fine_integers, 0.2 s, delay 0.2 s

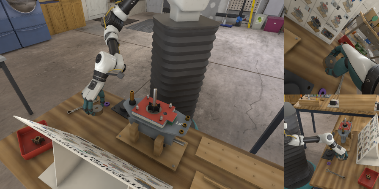R 321 -542 65, -1 -1 -100, 69 -72 0, 46, tips 15 16 124, 24 77 125, 6 77 125, -10 43 56, -22 42 51. Base. Camera 891 -458 562, -77 18 -61, 21 98 1
32137,-54233,6465,29106,11716,-230,4630,1451,1583,12414,2388,7728,12537,568,7699,12497,-1049,4254,5626,-2194,4179,5122,0,0,0

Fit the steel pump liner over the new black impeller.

39370,-50224,14188,29390,10656,-334,3130,1618,3778,11944,2271,6525,12355,550,6595,12209,-1070,4279,5592,-2123,4089,5198,4,0,0
